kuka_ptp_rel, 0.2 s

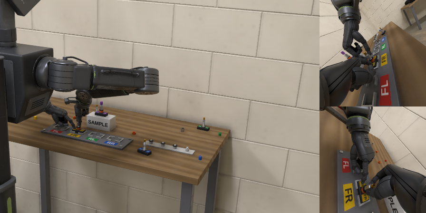R joints 82 46 -109 130 36 -53 61, 403 -59 917, 0 -1 -100, 74 67 0, 2, tips 12 29 105, 14 50 105, 5 38 59, -8 34 52, -18 34 47. L joints 65 46 -102 122 31 -29 35, 390 16 877, 9 -20 -97, -42 88 -22, 0, tips 27 -65 79, 24 -92 102, 5 -34 54, -9 -32 49, -19 -31 46. Torso joints 761. Base. Camera -1047 -973 1567, 89 33 -31, 37 -93 5

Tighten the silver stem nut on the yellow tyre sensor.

R: PTP_REL {A1 -0.07, A2 -0.01, A3 -0.02, A4 -0.11, A5 -0.05, A6 0.08, A7 -0.03}
R: GRIP(7.1)
R: SET_thumb({thumb_x -1.3, thumb_y -10.9, thumb_z 2.4})
R: SET_index({index_x -1.6, index_y 10.6, index_z 2.4})
